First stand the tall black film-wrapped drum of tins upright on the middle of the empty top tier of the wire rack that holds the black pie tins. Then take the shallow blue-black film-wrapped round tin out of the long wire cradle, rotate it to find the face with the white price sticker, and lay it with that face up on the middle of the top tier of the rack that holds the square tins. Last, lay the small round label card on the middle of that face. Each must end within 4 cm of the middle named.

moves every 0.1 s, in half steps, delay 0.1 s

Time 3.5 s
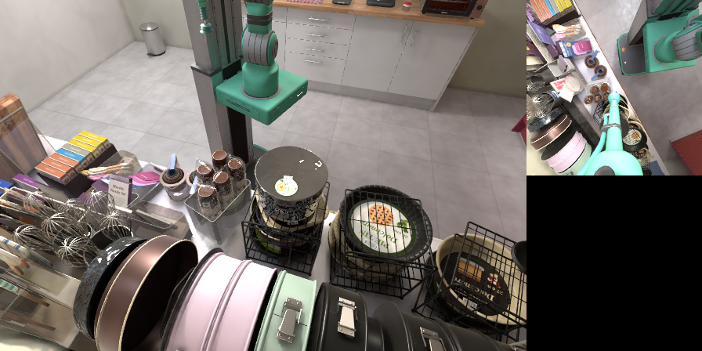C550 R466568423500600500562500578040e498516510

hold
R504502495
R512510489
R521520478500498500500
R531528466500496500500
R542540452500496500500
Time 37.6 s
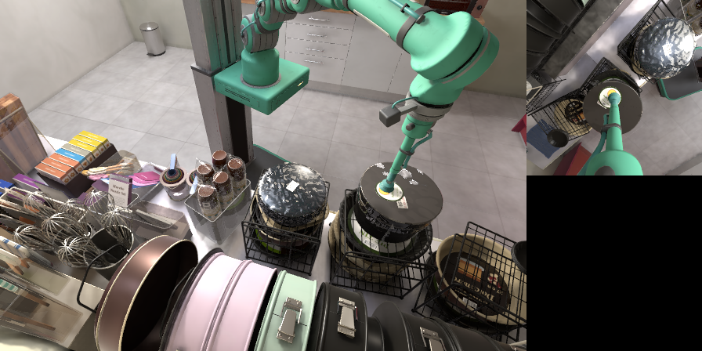C550 R569624344501600497440503580000e530548434

R461502522500508500500
R444502529502510501500
R428504536503514500500
R417508543503516500500
R411514548503516503500
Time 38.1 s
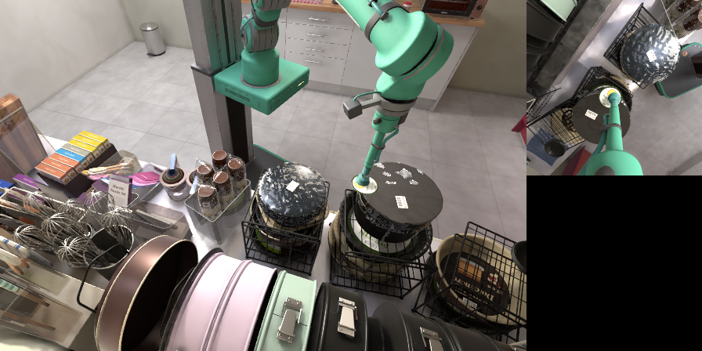C550 R553626352502600498449503586000e521535444

R408520548503516503500
R409530547503514503500
R412538546503512503500
R417548543502508501500
R423554540502506501500
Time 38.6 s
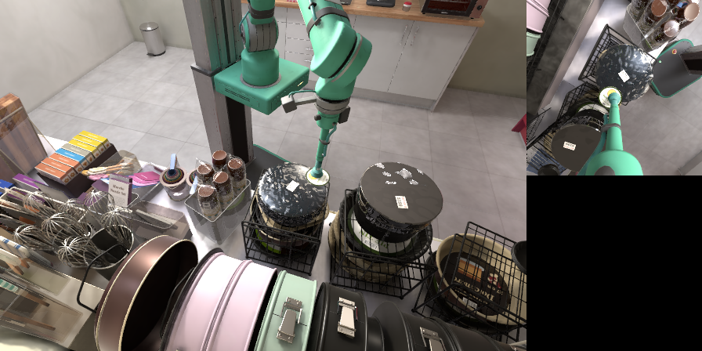C550 R529635365501600499460501592000e510527454

R439552533502504501500
R457546524502504501500
R477542512
R492536504
R499530502
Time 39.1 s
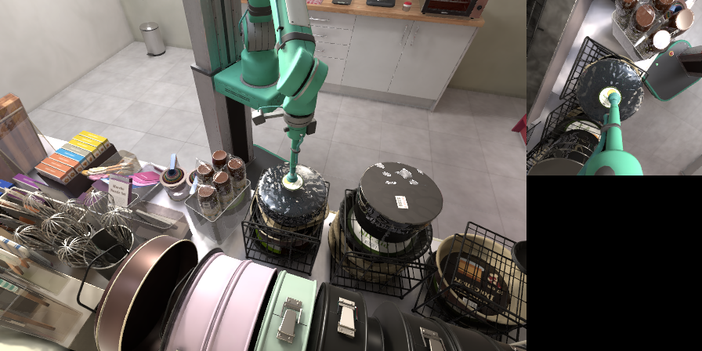C550 R519648370500600501463500593000e506528454

R500520500
R500510500
hold
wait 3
R501500498
Re501514508
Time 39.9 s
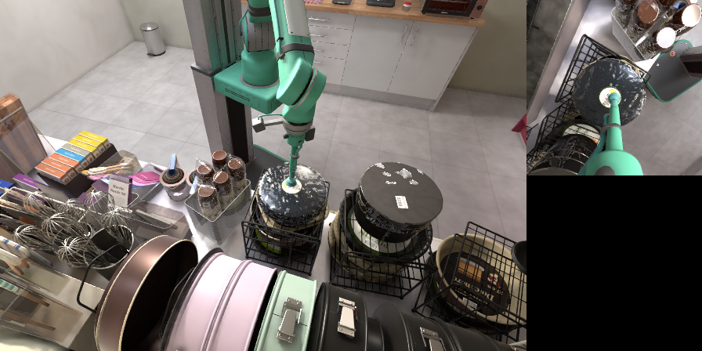C550 R519651370500600500462500593000e506529453

hold
R502500501
hold
hold
R500500500500500500530
hold
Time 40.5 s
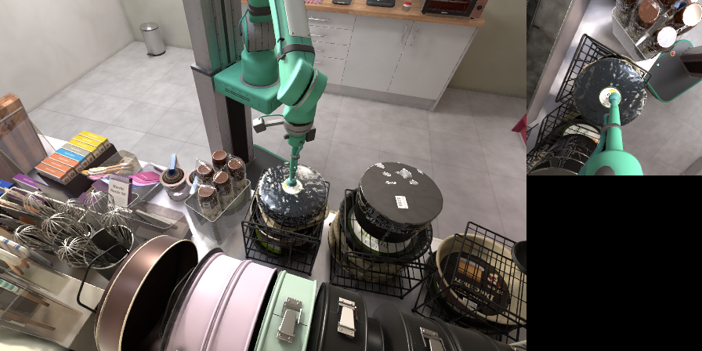C550 R519651370500600500462500593000e506530454

hold
hold
hold
hold
hold
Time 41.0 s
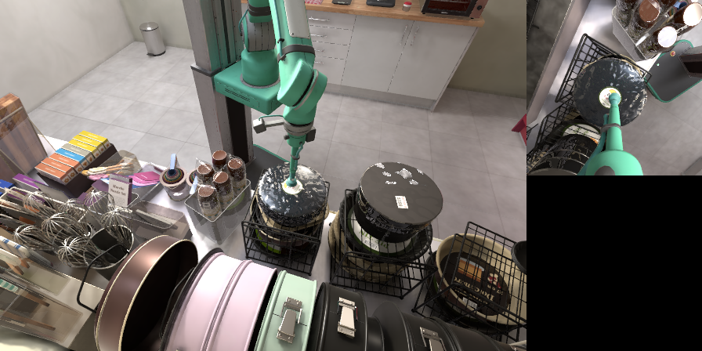C550 R519652370500600500462500593040e506530454

hold
R499492502
R499482502
R499468502
R500452503
R499440510
R497434519
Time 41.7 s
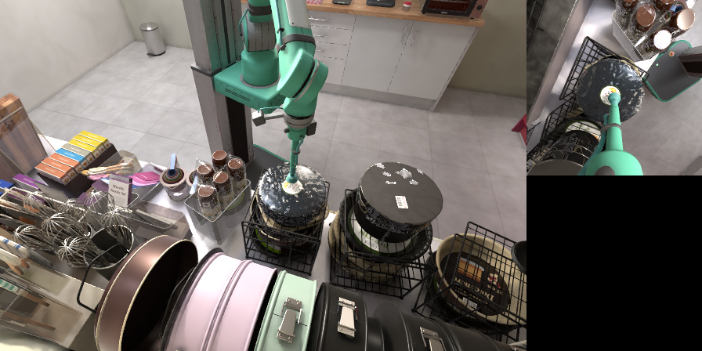C550 R519644370500600500462500593040e506526458

R496434530
R492434548
R491438558
R491446555
R494460545
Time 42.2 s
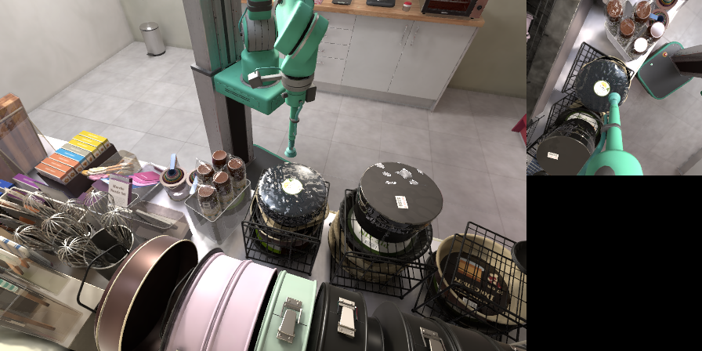C550 R517627381500600499462501593040e503517473

R496472530
R497484519
hold
hold
hold
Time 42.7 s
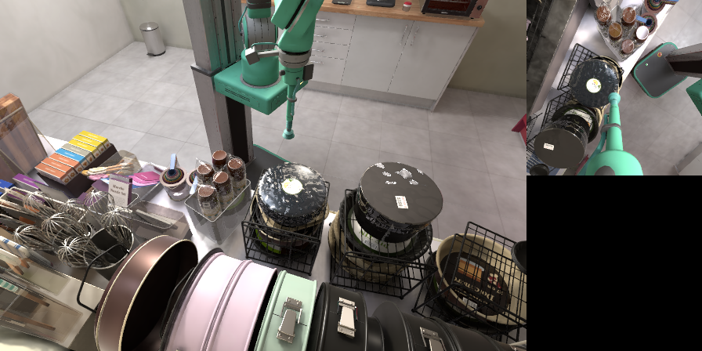C550 R517622387500600500462500593040e503515478

R500498500
hold
hold
hold
hold
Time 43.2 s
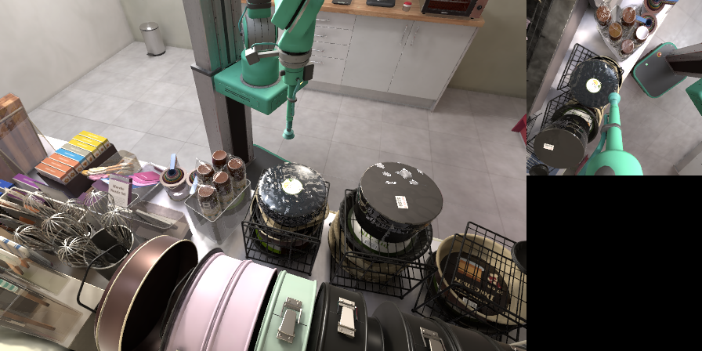C550 R517621387500600500462500593040e503515477

hold
hold
hold
hold
hold
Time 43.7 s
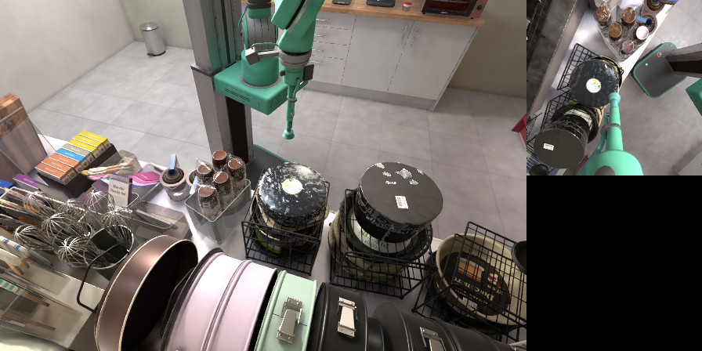C550 R517621387500600500462500593040e503515477

done
